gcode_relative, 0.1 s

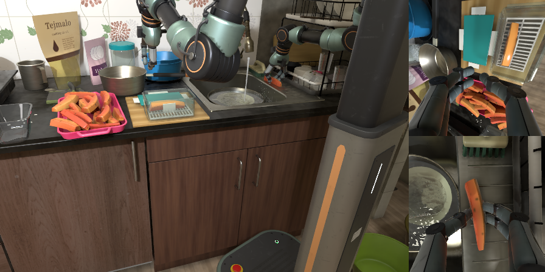R 502 -385 842, 31 -16 -94, -32 -95 5, 17, tips 0 -15 145, 12 17 146, -12 20 146. L 503 260 998, 41 -12 -91, -87 25 -42, 9, tips 0 13 145, 12 -13 147, -12 -13 147. Base. Camera -384 722 1238, 70 -55 -46, -61 -79 3

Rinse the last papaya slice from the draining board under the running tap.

T1 G91 G1 X0.0 Y0.0 Z0.0 A0.0 B0.0 C0.0 S2.4
T2 G91 G1 X0.0 Y0.0 Z0.0 A0.0 B0.0 C0.0 S9.0
